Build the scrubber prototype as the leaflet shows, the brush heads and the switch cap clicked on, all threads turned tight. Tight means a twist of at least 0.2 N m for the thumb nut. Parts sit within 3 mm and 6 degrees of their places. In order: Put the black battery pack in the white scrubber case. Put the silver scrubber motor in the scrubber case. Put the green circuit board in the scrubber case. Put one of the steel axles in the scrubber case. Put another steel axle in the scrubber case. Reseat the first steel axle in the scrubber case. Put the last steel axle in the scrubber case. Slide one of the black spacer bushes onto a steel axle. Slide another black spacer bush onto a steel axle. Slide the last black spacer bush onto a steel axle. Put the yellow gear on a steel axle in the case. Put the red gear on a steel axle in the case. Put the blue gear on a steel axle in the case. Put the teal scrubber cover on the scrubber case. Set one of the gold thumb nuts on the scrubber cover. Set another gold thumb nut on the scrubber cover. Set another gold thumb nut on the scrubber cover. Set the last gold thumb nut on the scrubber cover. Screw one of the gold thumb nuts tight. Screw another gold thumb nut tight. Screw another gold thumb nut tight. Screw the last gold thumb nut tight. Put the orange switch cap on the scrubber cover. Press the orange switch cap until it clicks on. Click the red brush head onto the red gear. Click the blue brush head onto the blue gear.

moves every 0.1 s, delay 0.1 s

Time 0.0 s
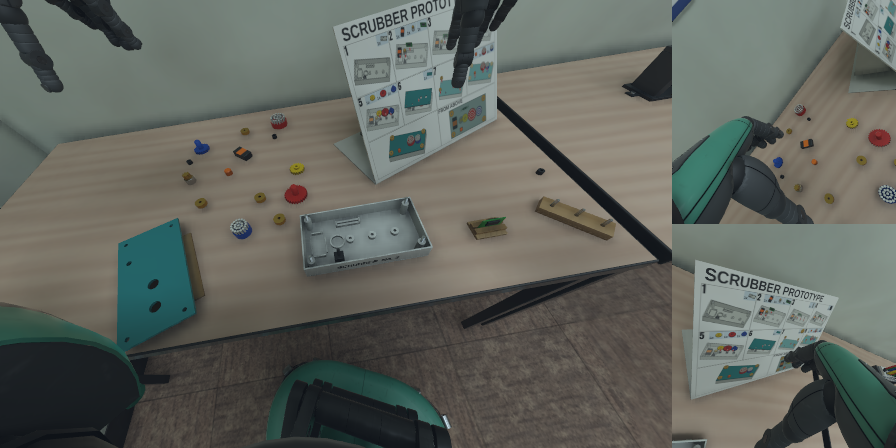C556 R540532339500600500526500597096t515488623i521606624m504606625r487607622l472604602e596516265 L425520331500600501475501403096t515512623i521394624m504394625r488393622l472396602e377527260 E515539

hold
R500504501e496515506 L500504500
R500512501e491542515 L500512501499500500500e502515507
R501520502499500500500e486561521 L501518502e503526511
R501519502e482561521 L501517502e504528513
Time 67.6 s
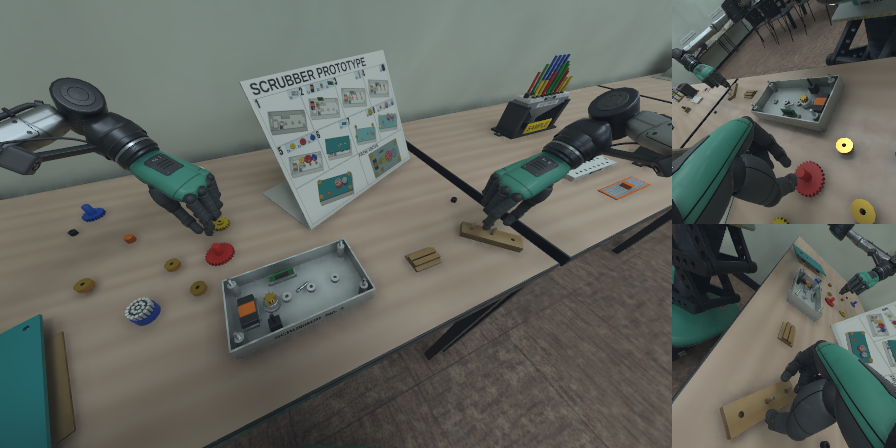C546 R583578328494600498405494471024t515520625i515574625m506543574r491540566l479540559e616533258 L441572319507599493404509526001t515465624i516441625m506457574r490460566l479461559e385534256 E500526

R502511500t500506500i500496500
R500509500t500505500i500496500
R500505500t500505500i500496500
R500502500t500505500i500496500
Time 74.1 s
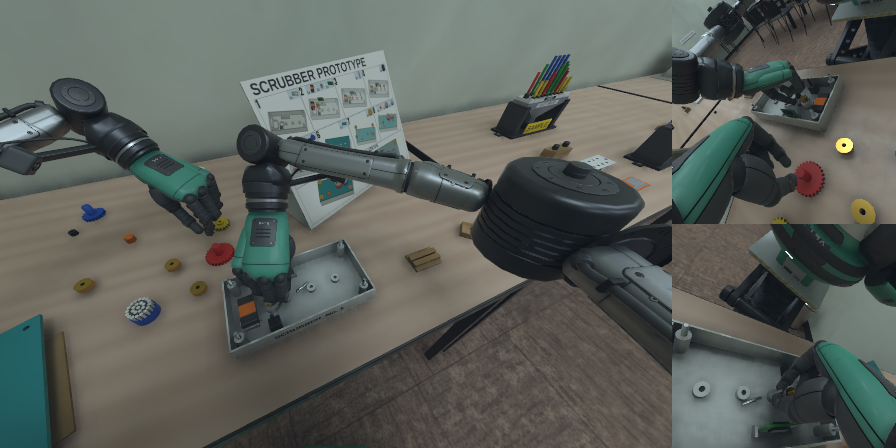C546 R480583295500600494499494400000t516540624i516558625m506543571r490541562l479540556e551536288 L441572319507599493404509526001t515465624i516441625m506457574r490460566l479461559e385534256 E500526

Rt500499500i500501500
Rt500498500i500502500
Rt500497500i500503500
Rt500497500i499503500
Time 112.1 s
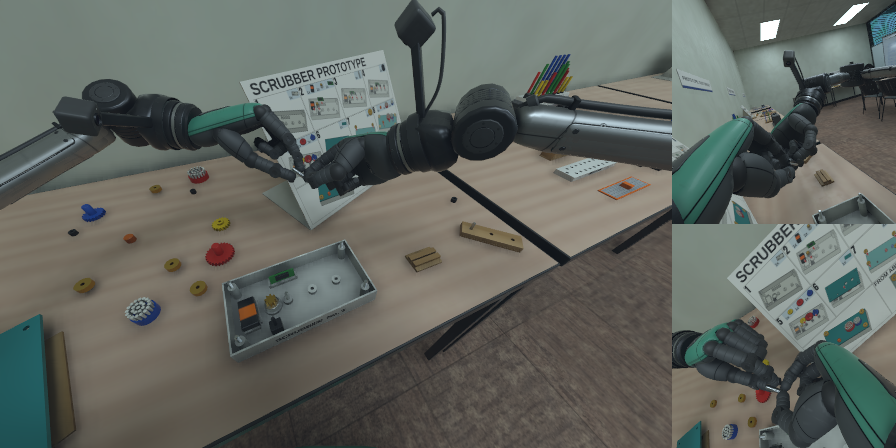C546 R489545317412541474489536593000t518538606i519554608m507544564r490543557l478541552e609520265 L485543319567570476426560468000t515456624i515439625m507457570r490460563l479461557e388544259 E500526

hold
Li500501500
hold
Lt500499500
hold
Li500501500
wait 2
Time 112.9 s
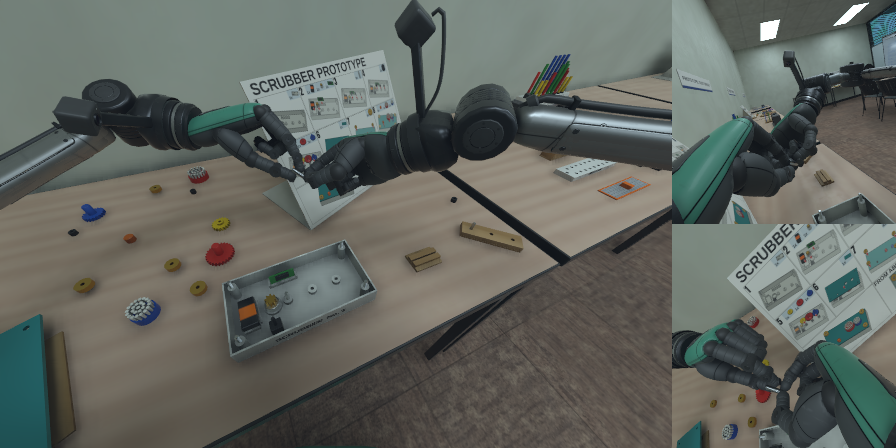C546 R489545317412541474489536593000t518538606i519554608m507544564r490543557l478541552e609520265 L485543319567570476426560468000t516456624i515439625m507457570r490460562l478460556e388544259 E500526

Li500502500
hold
Li500502499
Lt500499500
hold
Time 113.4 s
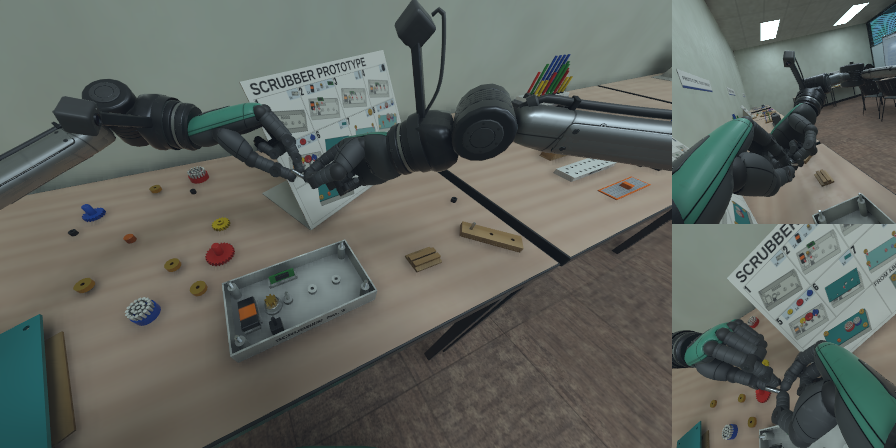C546 R489545317412541474489536593000t518538607i519554608m507544564r490543557l478541552e609520265 L485543319567570476426560468000t516455624i516441625m507457570r490460562l478460556e388544259 E500526

Li500501500
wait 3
L499498500t500501500i500501500
L498497501t500508501i500497500m500500502r500500502l500500501
L497496501t499515501i499494500l500500502
L497497500t499516500i499493500m500500502r500500502
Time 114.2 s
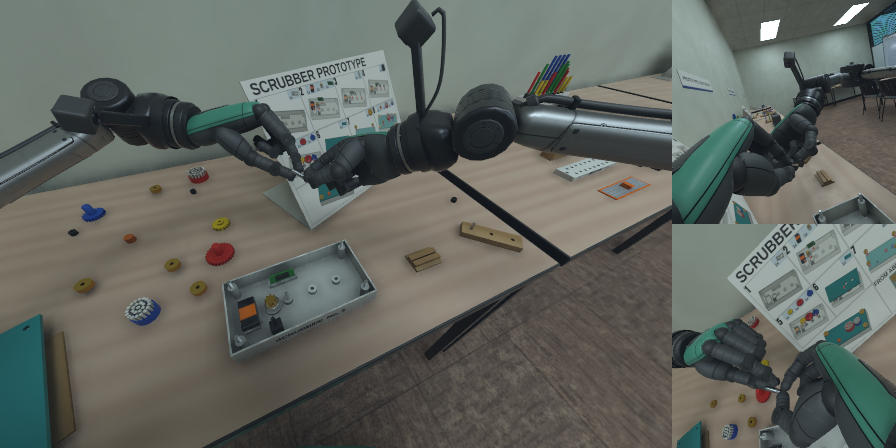C546 R489545317412541474489536593000t518538607i519554608m507544564r490543557l478541552e609520265 L485542319567570476426560468000t516457624i516440625m507457571r490460563l478460556e388543259 E500526

L498497500m499500502r500500502
L499498500l500500501
hold
L500499500
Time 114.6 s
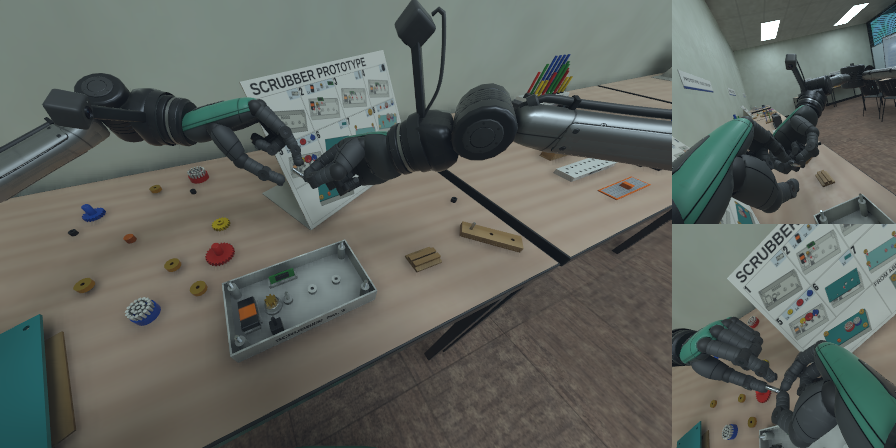C546 R489545317412541474489536593000t518538607i519554608m507544564r490543557l478541552e609520265 L484541320567570476426560468012t515472624i515434625m506457574r490460565l478460558e388543259 E500526

L499499498502497496500l501501501
L499499496504494491500e493515485
L499500495505492489500e493522481
L499499495505492488500e494522480
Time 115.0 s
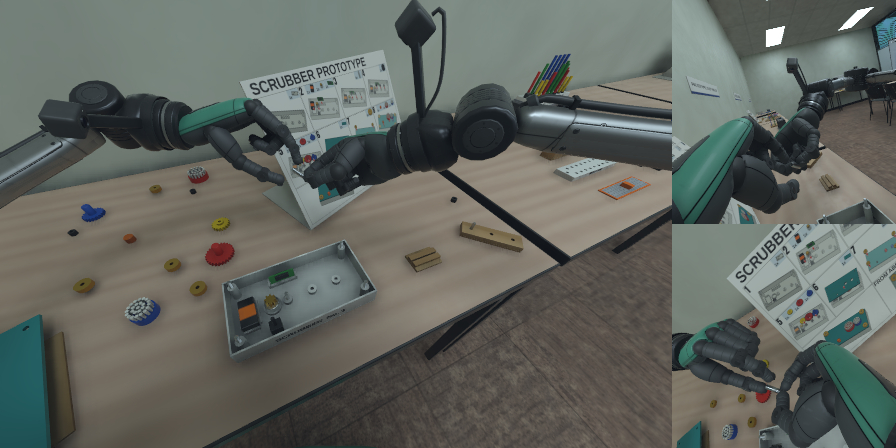C546 R489545317412541474489536593000t518538607i519554608m507544564r490543557l478541552e609520265 L484541319572567481431565467012t515473624i515434625m506457574r490460566l479461560e386545256 E500526

L499499495506492488500e496520480
L499499496505492489500e498520482
L499499497503495493500e500514489
L500500499
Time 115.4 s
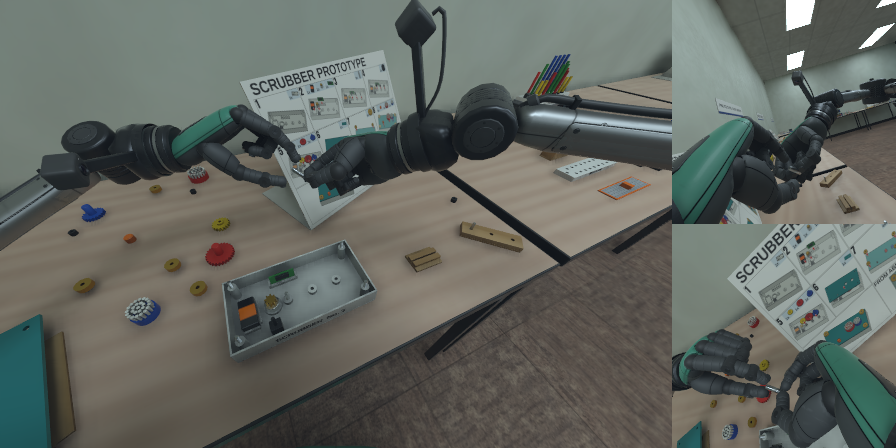C546 R489545317412541474489536593000t518538607i519554608m507544564r490543557l478541552e609520265 L483540318584555495447578465012t515473624i515434625m506457574r490460566l479461560e385554248 E500526

hold
hold
L502500499
L504501499e503505502
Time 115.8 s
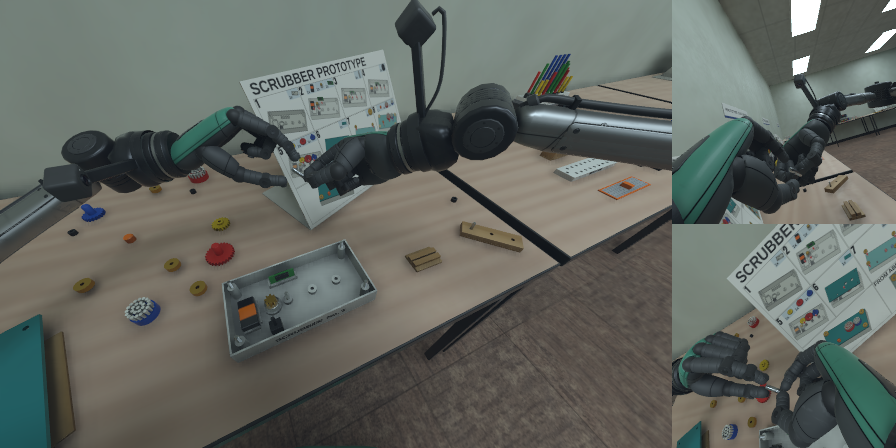C546 R489545317412541474489536593000t518538607i519554608m507544564r490543557l478541552e609520265 L483540318585552497450579465012t515473624i515434625m506457574r490460566l479461560e385556247 E500526

L504502499e504508502
L504502500e504508502
L504501500e504506502
L504501500e504506502
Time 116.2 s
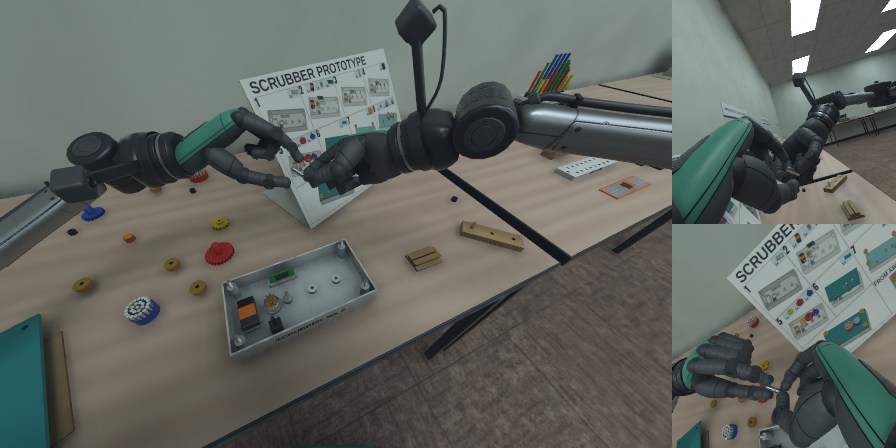C546 R489545317412541474489536593000t518538607i519554608m507544564r490543557l478541552e609519265 L485540318585552496450579465012t515473624i515434625m506457574r490460566l479461560e386558247 E500526

Le503504501
hold
hold
hold
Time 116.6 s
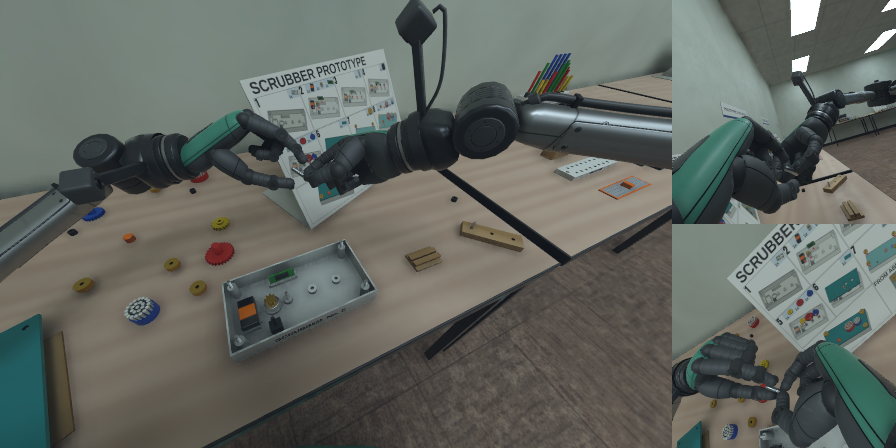C546 R489545317412541474489536593000t518538607i519554608m507544564r490543557l478541552e609520265 L486541318585553497450579465012t515473624i515434625m506457574r490460566l479461560e387560248 E500526

Lt500498500i500502500
Lt500496500i500504500
hold
Rt500504498i501497499 Lt500496500i500504500
Lt500497500i500504500
Lt500497500i500504500
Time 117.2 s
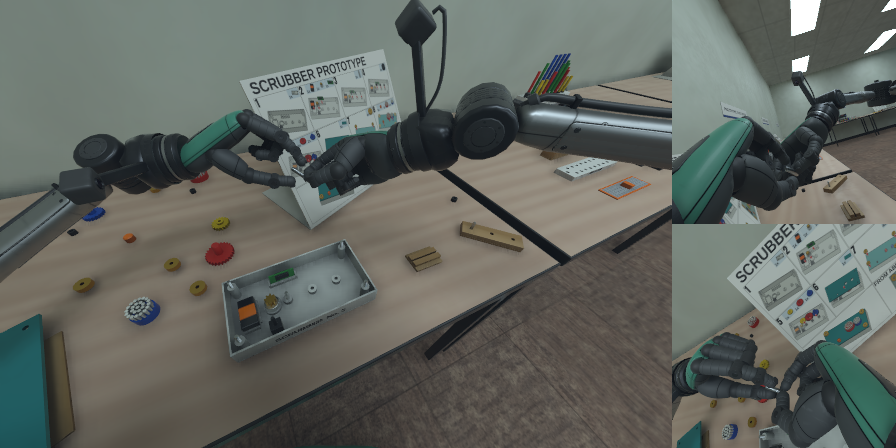C546 R489545317412541474489536593000t518538607i519554608m507544564r490543557l478541552e609520265 L486541318585553497450579465006t515469624i515437625m506457574r490460566l479461560e387560248 E500526

Lt500497500i500504500
Lt500497500i500505500
Lt500496500i501505500
Lt500496500i501505500
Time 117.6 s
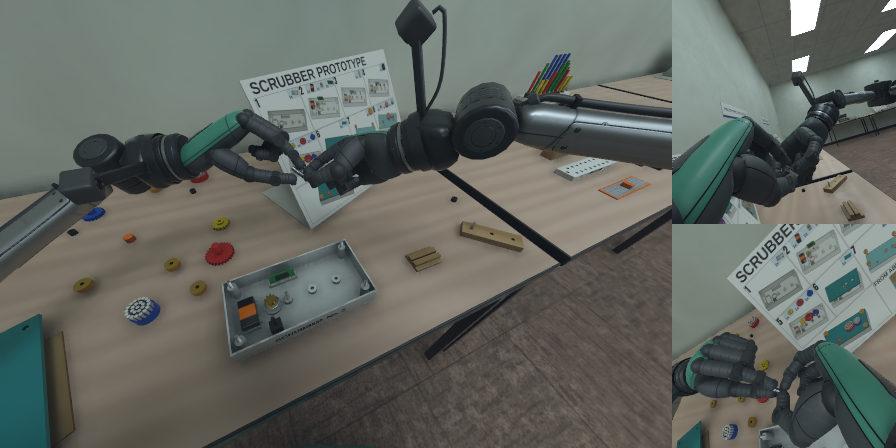C546 R489545317412541474489536593000t518538606i520554608m507544564r490543557l478541552e609520265 L486541318585553497450579465000t515465624i516442626m506457574r490460566l479461560e387560248 E500526

Lt500496500
Lt500499500i500503499
Lt500498499i500504498m500500499r500500499l500500499
Lm501500498r500500498l500500498
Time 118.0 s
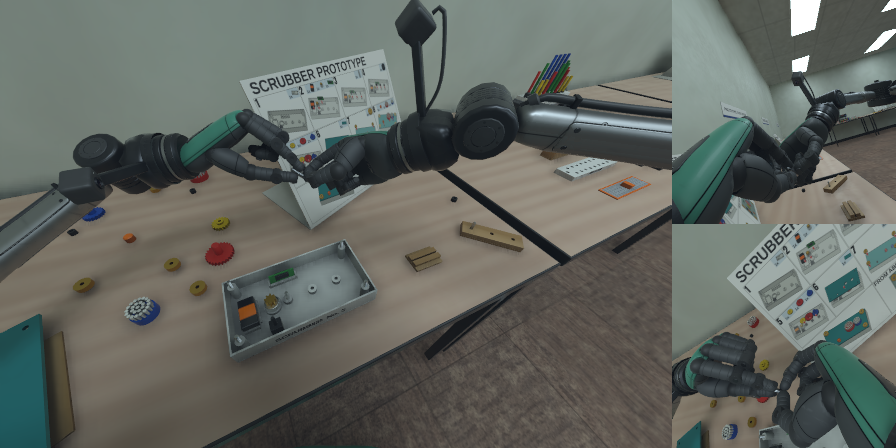C546 R489545317412541474489536593000t518538606i520554608m507544564r490543557l478541552e609520265 L486541318585552497450579465000t515463625i516445626m506457574r490460566l479461560e387560248 E500526

Li500502499m501500497r500500497
Ll500499498
hold
hold
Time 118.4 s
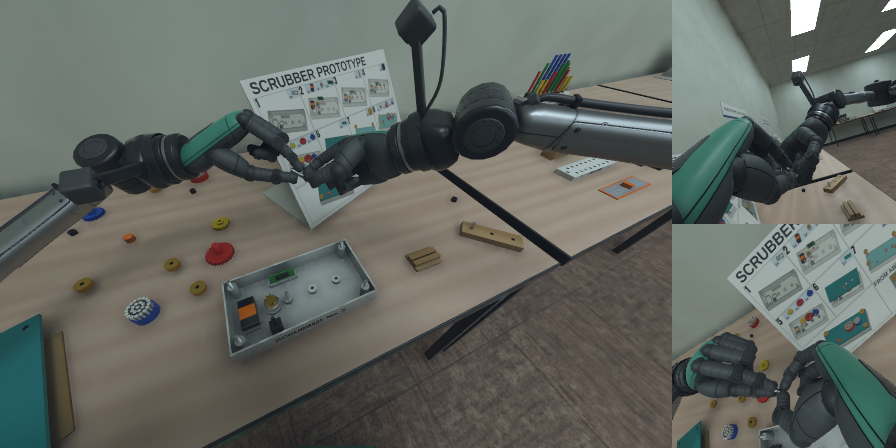C546 R489545317412541474489536593000t518538606i520554608m507544564r490543557l478541552e609520265 L486541318585553497450579465000t515463624i516445625m507457571r490460563l479461557e387560248 E500526

Rt500501499i500499499
Rt500499500i500501500
Rt500498500i500502500
Rt500497500i500502500
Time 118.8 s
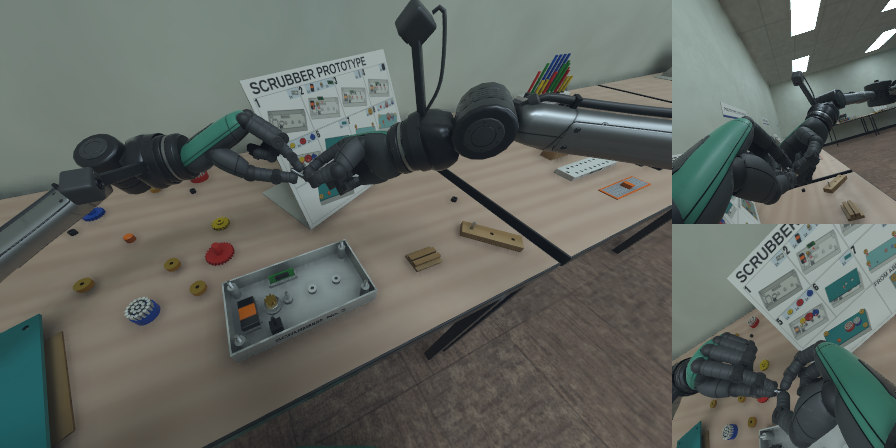C546 R489545317412541474489536593000t518538606i520555608m507544564r490543557l478541552e609520265 L486541318585553497450579465000t515463624i516445625m507457571r490460563l478460557e387560248 E500526

Rt500495500i499506500m500499503r500500502l500499502
Rt500491500i499510499m500499506l500500503
Rt500493500i499508499m500500506r500497504l500500503
Ri499505500m500500506r500498504l500500503
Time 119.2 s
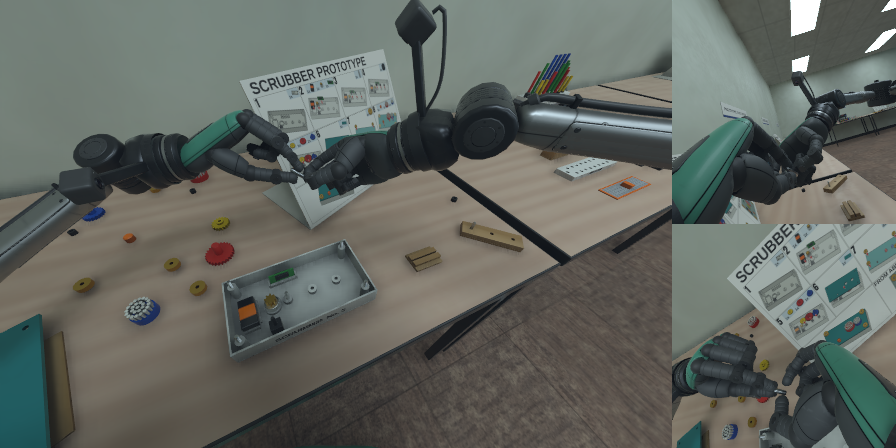C546 R489545317412541474489536593008t518530606i519563608m507543569r490542559l478541554e609520265 L486541318585553497450579465000t515463624i516445625m507457571r490460563l478460557e387560248 E500526

Rl501498504
Rr500500502
Rr500500502l501499503
Rm499500501r500500502
Rr500500502l500500501
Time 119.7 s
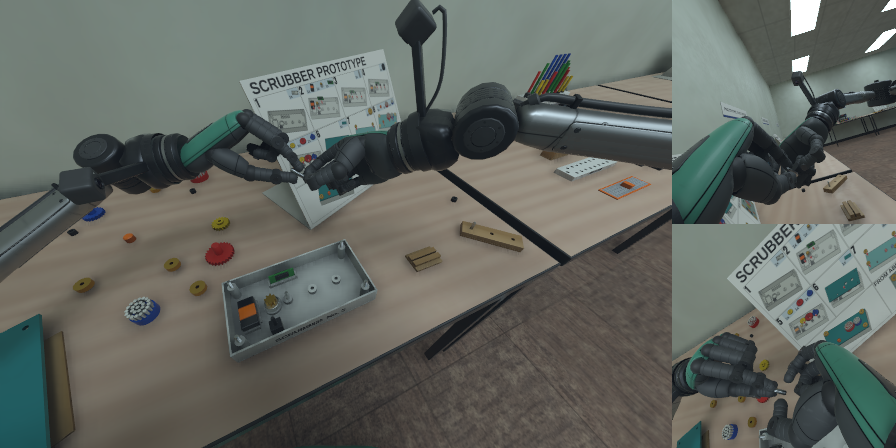C546 R489545317412541474489536593012t518528606i518566608m506543574r490540565l479539560e609520265 L486541318585553497450579465000t515463624i516445625m507457571r490460563l478460557e387560248 E500526

hold
R501499500
R505497501
R510495502
R513494503
R513494504
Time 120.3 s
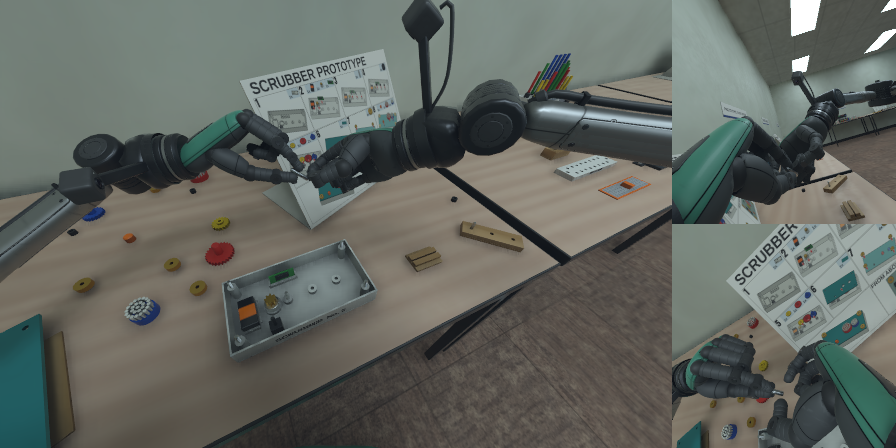C546 R491544318412541474489536593012t518528606i518566608m506543574r490540566l479539560e610520264 L486541318585552497450579465000t515463624i516445625m507457571r490460563l478460557e387560248 E500526

R514498503
R514503501
R514505500
R514506500
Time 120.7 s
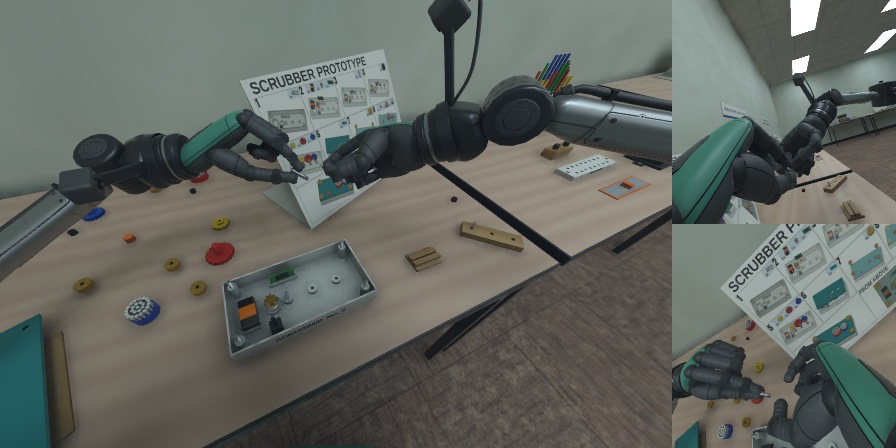C546 R497543319412541474489536593012t518528606i518566608m506543574r490540566l479539560e613522261 L486541318585552497450579465000t515463624i516445625m507457571r490460563l478460557e387560248 E500526

R514506500e508502490
R514506500
R514505500
R515506500
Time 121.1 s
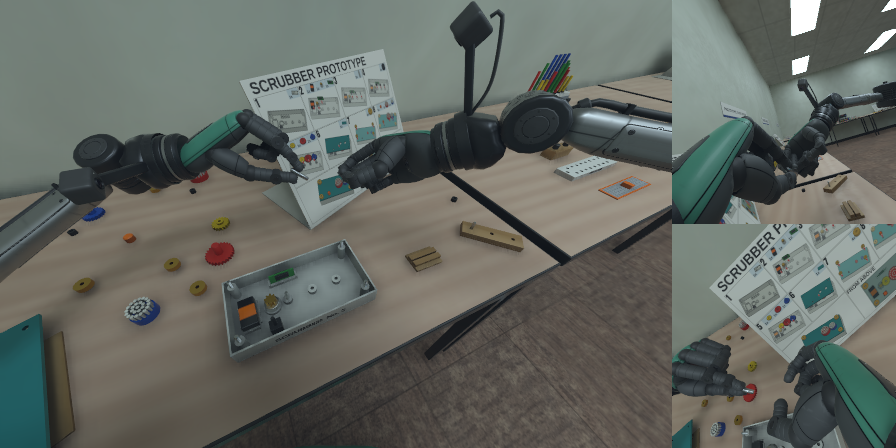C546 R503546319412541474489536593012t518528606i518566608m506543574r490540566l479539560e616523257 L486541318585553497450579465000t515463624i516445625m507457571r490460563l478460557e387560248 E500526

R514506500
R514506500
R514505500
R514505500
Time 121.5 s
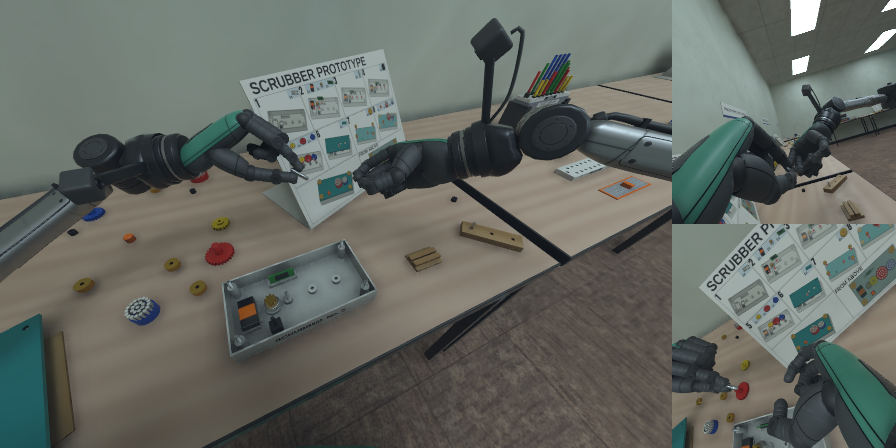C546 R509549319412541474489536593012t518528606i518566608m506543574r490540566l479539560e619525253 L486541318585553497450579465000t515463624i516445625m507457571r490460563l478460557e387560248 E500526

R509503500
hold
hold
hold
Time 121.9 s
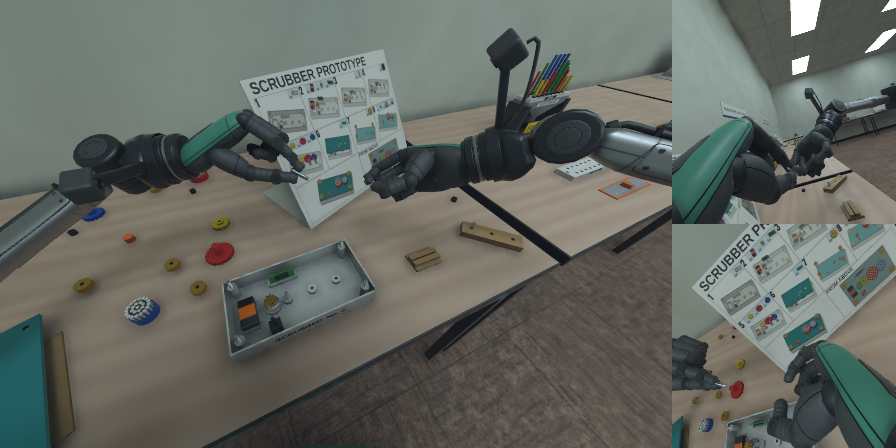C546 R513550319412541474489536593012t518528606i518566608m506543574r490540566l479539560e621527250 L486541318585553497450579465000t515463624i516445625m507457571r490460563l478460557e387560248 E500526

R501501499503499494500
R502501499506497487500
R503501499508496484500
R503502499508496484500
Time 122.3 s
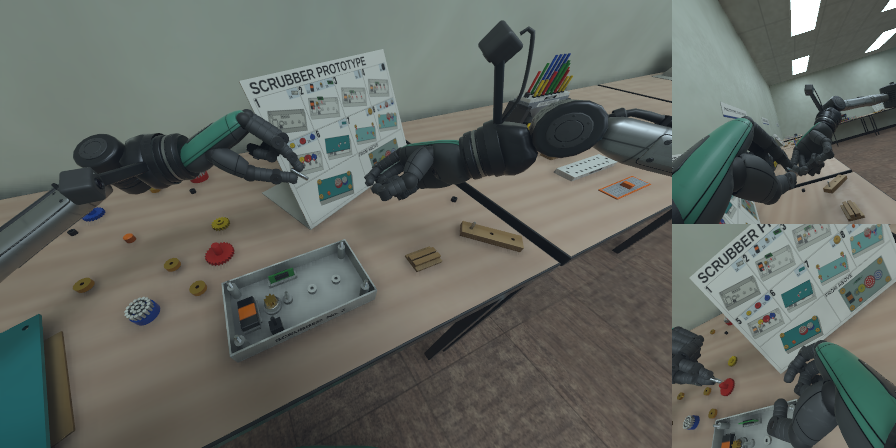C546 R514551319419552474490532594012t518528606i518566608m506543574r490540566l479539560e620525251 L486541318585553497450579465000t515463624i516445625m507457571r490460563l478460557e387560248 E500526

R503502499507496484500e495487506
R503501499507496484500
R503501499508496484500
R503502499508496484500
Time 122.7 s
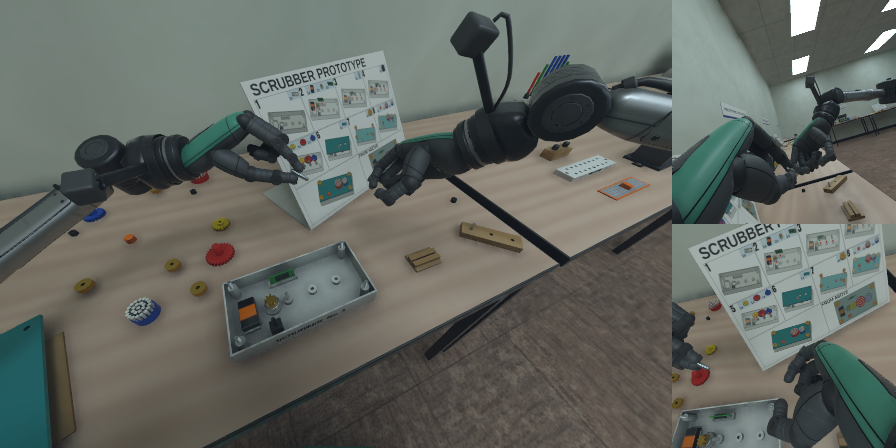C546 R516553319434572477491524597012t518528606i518566608m506543574r490540566l479539560e618521254 L486541318585553497450579465000t515463624i516445625m507457571r490460563l478460557e387560248 E500526

R503502499507496484500
R502503499507496484500
R502503498508496484500
R502503498508496484500
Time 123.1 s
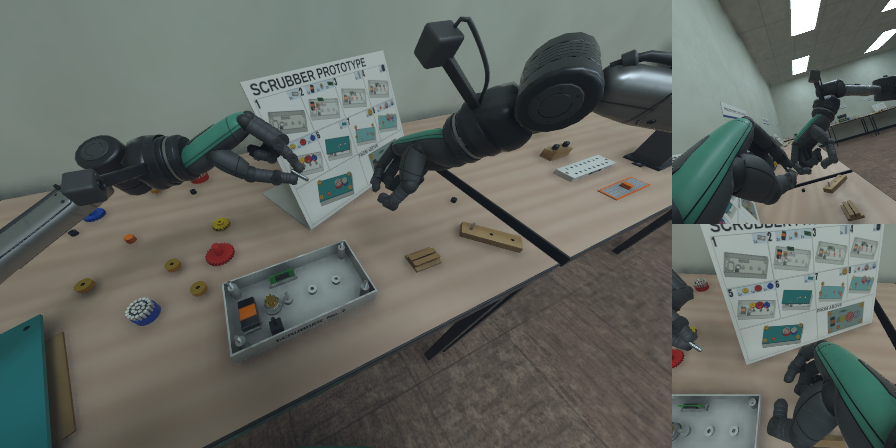C546 R518555319454587482490515598012t518528606i518566608m506543574r490540566l479539560e616517257 L486541318585553497450579465000t515463624i516445625m507457571r490460563l478460557e387560248 E500526

R502503498507497484500e491487508
R502503498507496484500
R502503498507496484500
R502503498507496484500
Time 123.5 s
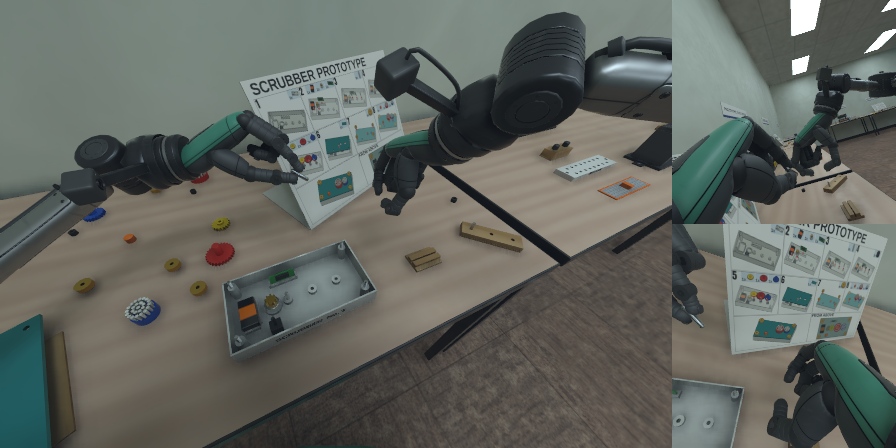C546 R520557318477597490487507599012t518528606i518566608m506543574r490540566l479539560e612513260 L486541318585552497450579465000t515463624i516445625m507457571r490460563l478460557e387560248 E500526

R502503498508496484500
R502503498507496485500
R501502499504498490500
hold
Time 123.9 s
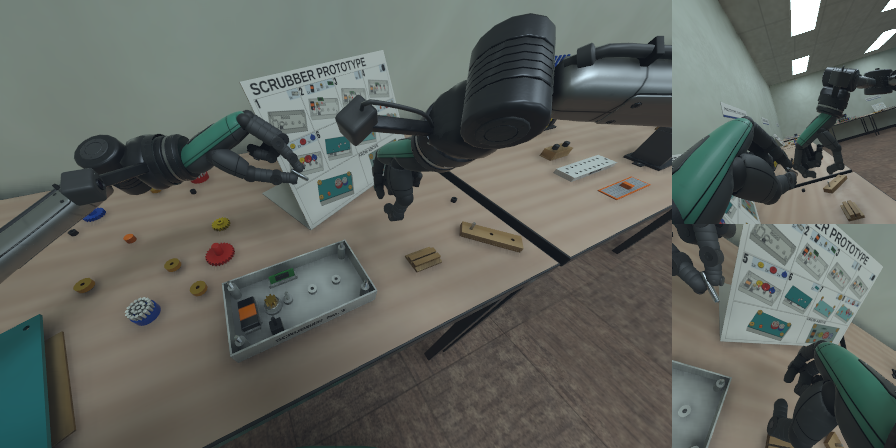C546 R521558318499600499483500599012t518528606i518566608m506543574r490540566l479539560e608509263 L486541318585553497450579465000t515463624i516445625m507457571r490460563l478460557e387560248 E500526

hold
hold
L500499499502503507500
L499498500503505514500
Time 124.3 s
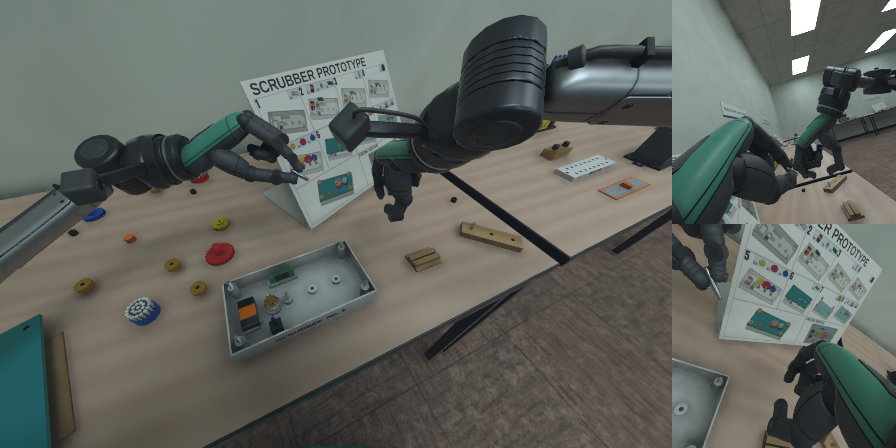C546 R521558318500600500483500599012t518528606i518566608m506543574r490540566l479539560e607508264 L486541318585553496449579465000t515463624i516445625m507457571r490460563l478460557e387560248 E500526

L498497501504505517500
L498497500504505517500
L499497500504505517500
L499497500503505518500
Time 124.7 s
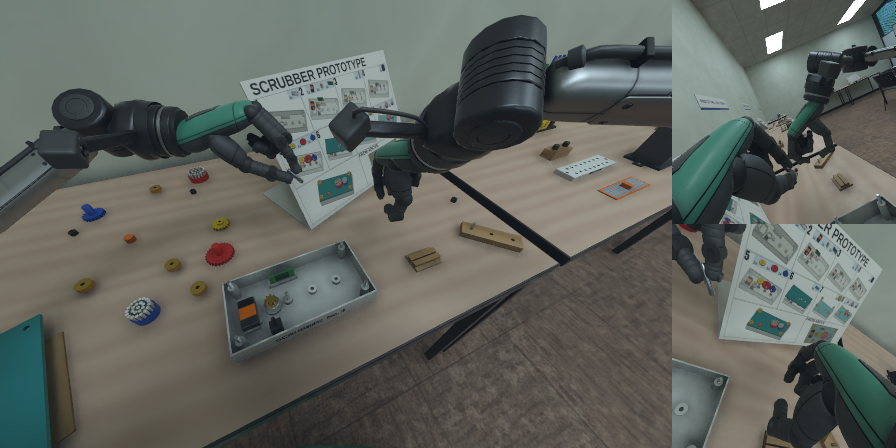C546 R521558318500600500483500599012t518528606i518566608m506543574r490540566l479539560e607508264 L485541318569572494429566474000t515463624i516445625m507457571r490460563l478460557e387553254 E500526

L499497500503505518500
L499497500504505517500
L499498500504505517500
L499498500504505517500e509481516
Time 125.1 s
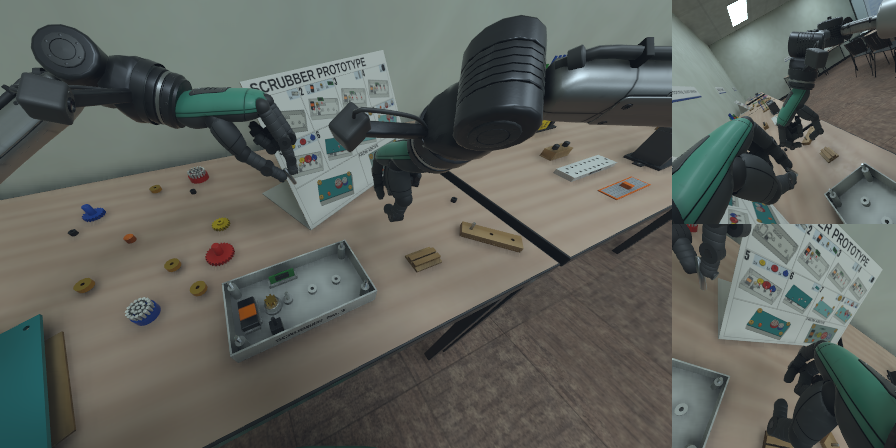C546 R521558318500600500483500599012t518528606i518566608m506543574r490540566l479539560e607508264 L484541318548587494413547483000t515463624i516445625m507457571r490460563l478460557e390546261 E500526

L499498500504505517500
L499498500504505517500
L500499500503506517500
L500498500503506517500
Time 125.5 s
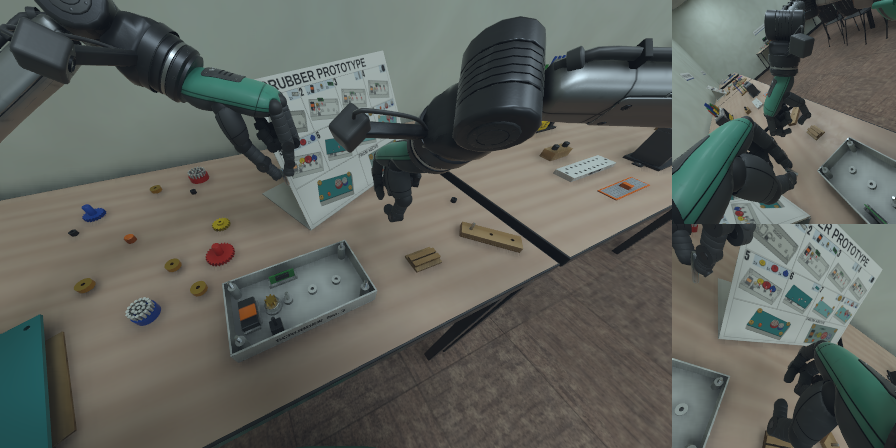C546 R521558318500600500483500599012t518528606i518566608m506543574r490540566l479539560e607508264 L482541319525597496403524492000t515463624i516445625m507457571r490460563l478460557e395539267 E500526

L500499499504505518500
L499499499504505516500
L500499499503503510500
L500499500501501504500
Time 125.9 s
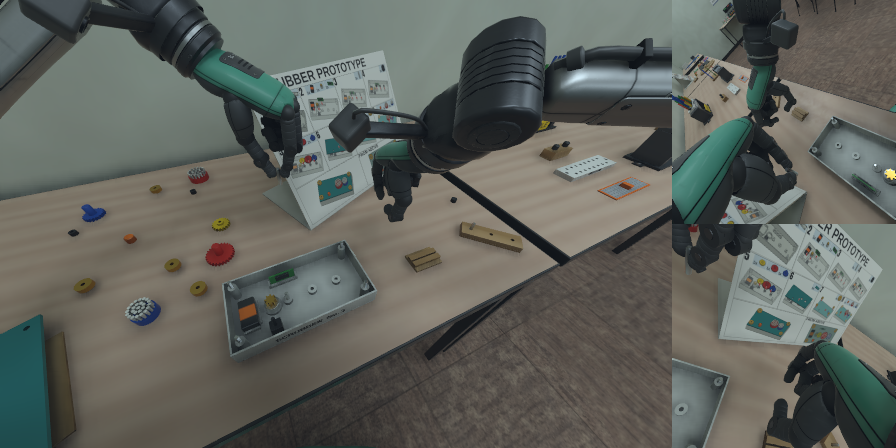C546 R521558318500600500483500599012t518528606i518566608m506543574r490540566l479539560e607508264 L481541319502600500400502500000t515463624i516445625m507457571r490460563l478460557e400533273 E500526

hold
hold
L503507494500509499500
L505515488500518498500
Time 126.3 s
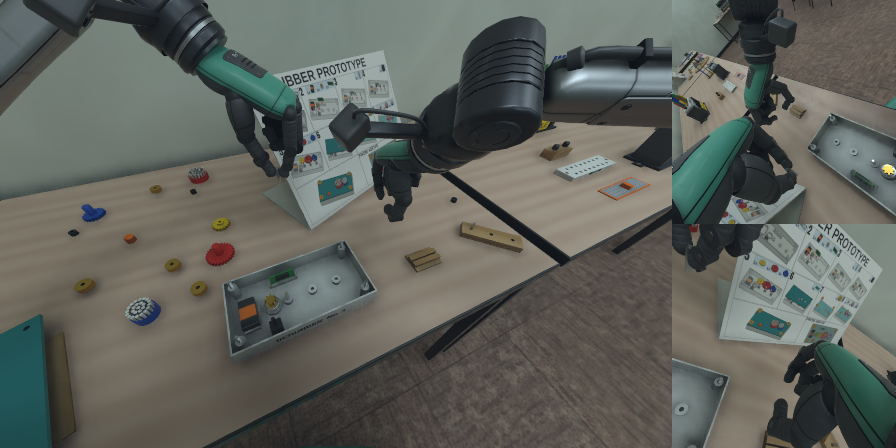C546 R521558318500600500483500599012t518528606i518566608m506543574r490540566l479539560e607508264 L481541318500600500400500501000t515463624i516445625m507457571r490460563l478460557e402532274 E500526

L507522484500526498500e507511505
Re500497499 L509525481500532499500e511512507
L510528480499535499500e515514509
L510528480499535499500e517515509
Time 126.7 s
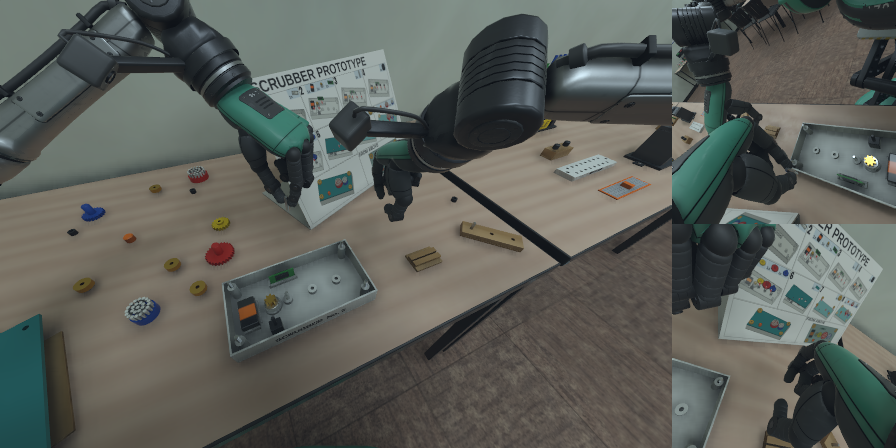C546 R522558318500600500483500599012t518528606i518566608m506543574r490540566l479539560e607508264 L484550311502600500409502540000t515463624i516445625m507457571r490460563l478460557e404536276 E500526

L509529480499534499500e519515509
L509529480499534499500e520514509
L509530481498532499500e520513508
L508530483498528499500e516508506
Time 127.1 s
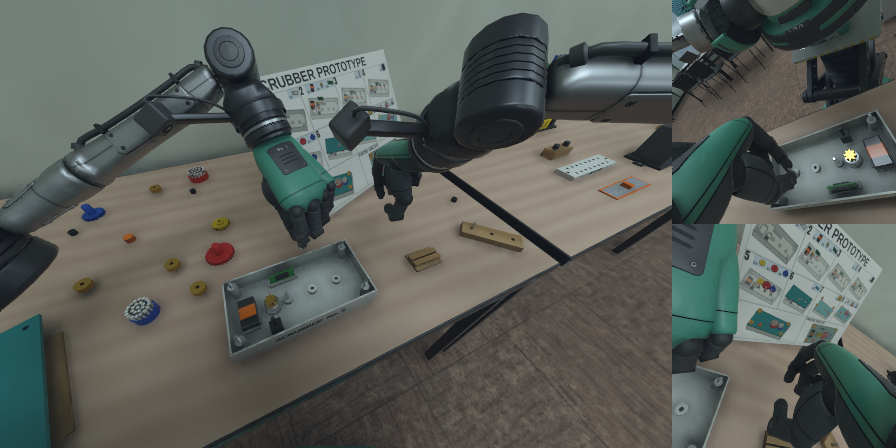C546 R521558318500600500483500599012t518528606i518566608m506543574r490540566l479539560e607507264 L488563303502600497439504579000t515463624i516445625m507457571r490460563l478460557e412542279 E500526

L505526489499519499500e508501503
L503521494499510499500e503501501
L501514498499504500500
L500509499
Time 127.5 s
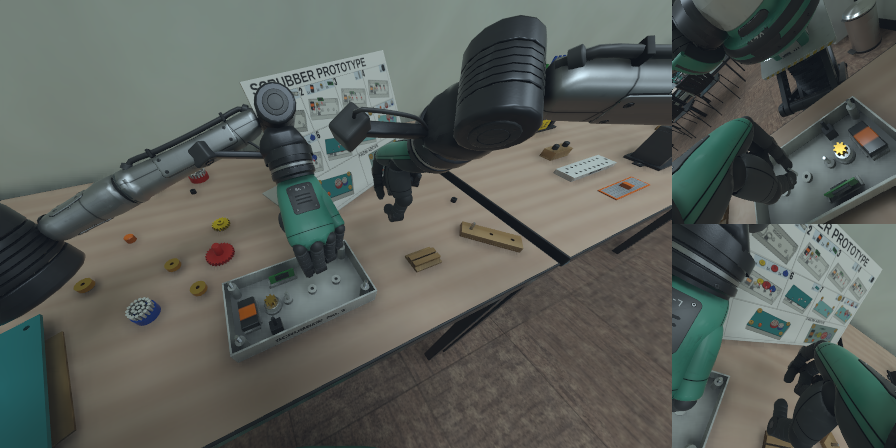C546 R521558318500600500483500599012t518528606i518566608m506543574r490540566l479539560e607507264 L490573299503600494460506592000t515463624i516445625m507457571r490460563l478460557e416545281 E500526

L500504500
hold
hold
hold
L502506497
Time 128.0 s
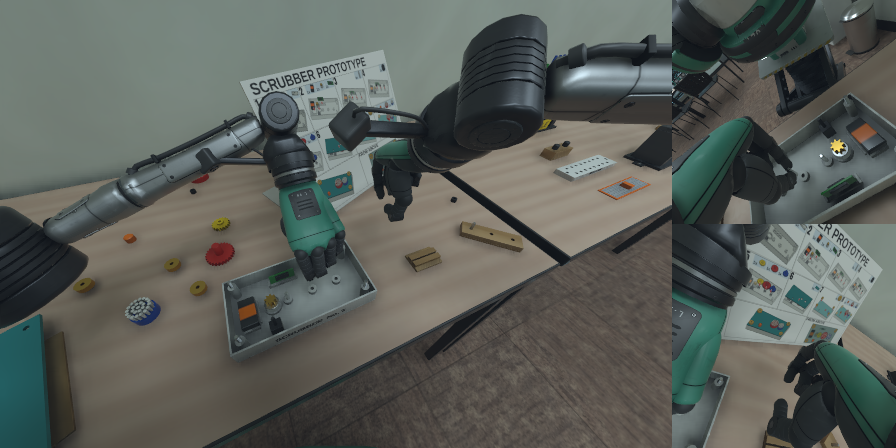C546 R521558318500600500483500599012t518528606i518566608m506543574r490540566l479539560e607507264 L490575299502600494461506592000t515463624i516445625m507457571r490460563l478460557e416546281 E500526

L503512495
L502513496
L501509499
L500506500
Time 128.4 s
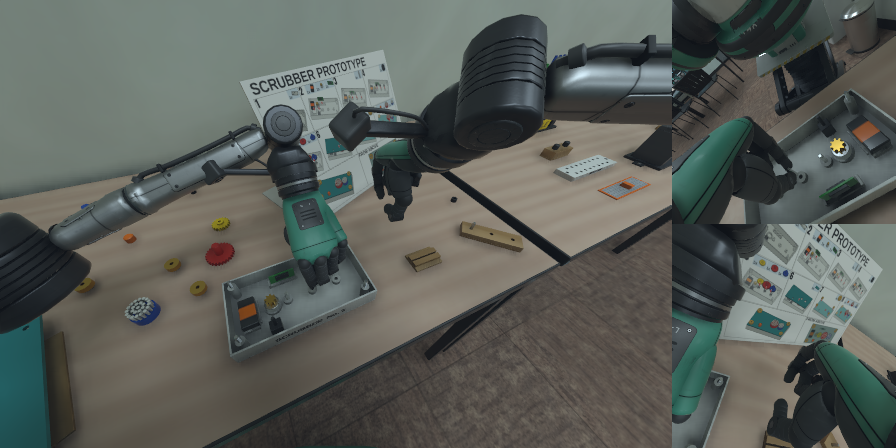C546 R521558318500600500483500599012t518528606i518566608m506543574r490540566l479539560e607507264 L491579297502600494461506592000t515463624i516445625m507457571r490460563l478460557e416548280 E500526

L500504500
hold
hold
hold
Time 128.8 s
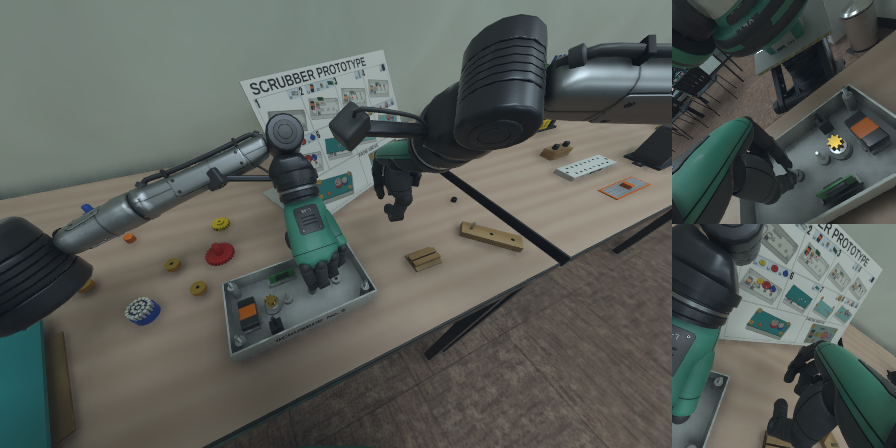C546 R521558318500600500483500599012t518528606i518566608m506543574r490540566l479539560e607507264 L491581297502600494461506592000t515463624i516445625m507457571r490460563l478460557e416549280 E500526

L500500499
L500501499
hold
L500502500
L500502500
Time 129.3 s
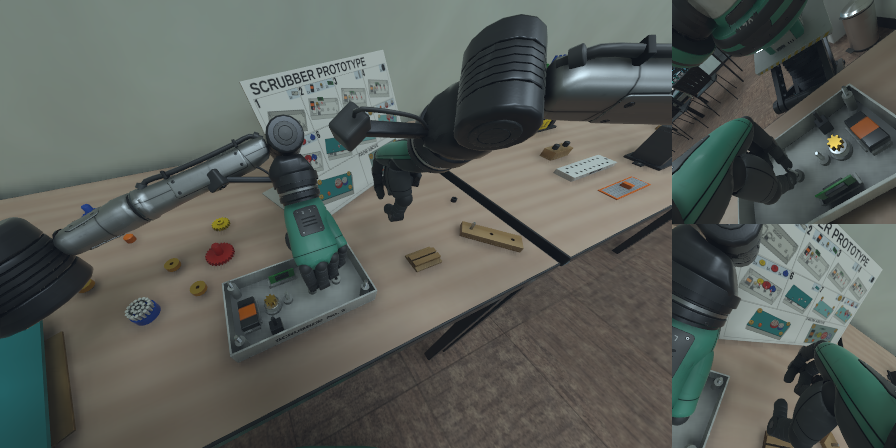C546 R521558318500600500483500599012t518528606i518566608m506543574r490540566l479539560e607507264 L491581297502600494461506592000t515463624i516445625m507457571r490460563l478460557e416549280 E500526

L500502500
L500502500
L500503500
L500503500
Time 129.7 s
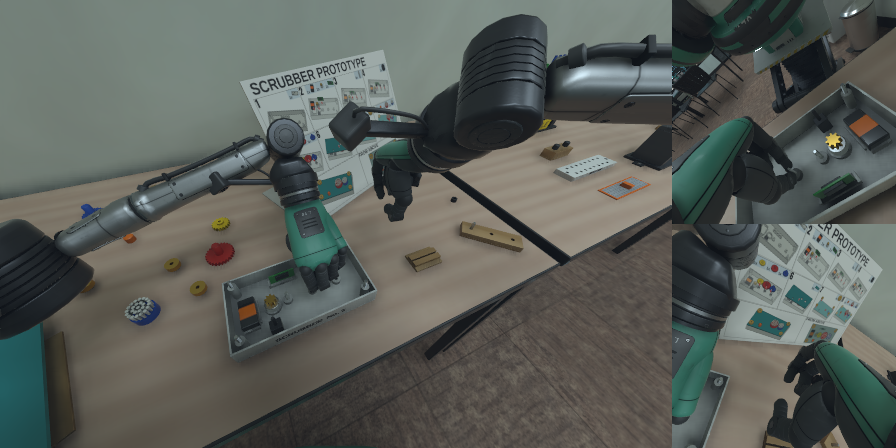C546 R521558318500600500483500599012t518528606i518566608m506543574r490540566l479539560e607507264 L491582297502600494461506592000t515463624i516445625m507457571r490460563l478460557e416549280 E500526

L500502499
hold
L500500500
L500500500
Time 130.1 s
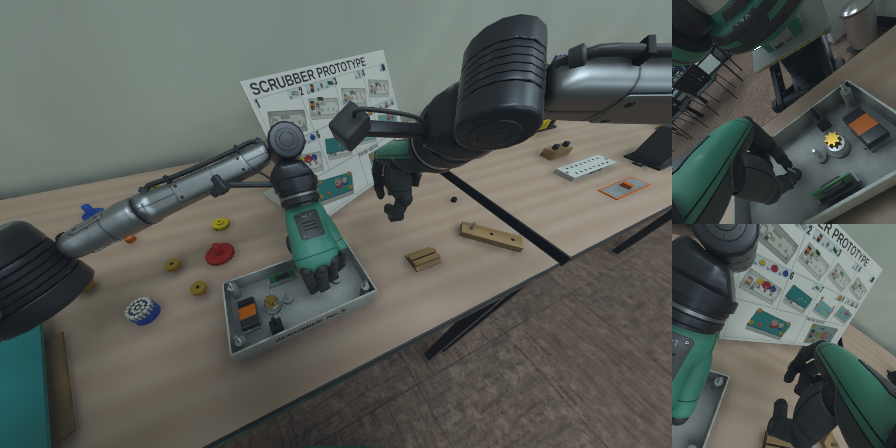C546 R521558318500600500483500599012t518528606i518566608m506543574r490540566l479539560e607507264 L491583297502600494461506592000t515463624i516445625m507457571r490460563l478460557e416550280 E500526

hold
hold
Rt500497505i498504506
Rt500487514i497516515
